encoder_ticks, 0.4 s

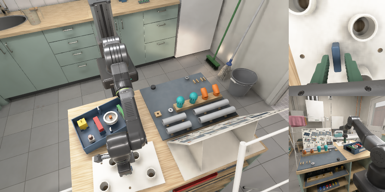R joints 5 72 28 0 80 -90, 795 -130 37, 0 0 -100, -100 9 0, 28. Torso joints 467. Base. Camera 1084 -108 800, -64 19 -74, 33 94 -5
2104,2865,2361,2046,2963,1026,28,467,0,0,2048

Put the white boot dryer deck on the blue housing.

2105,2870,2367,2046,2952,1026,27,467,0,0,2048
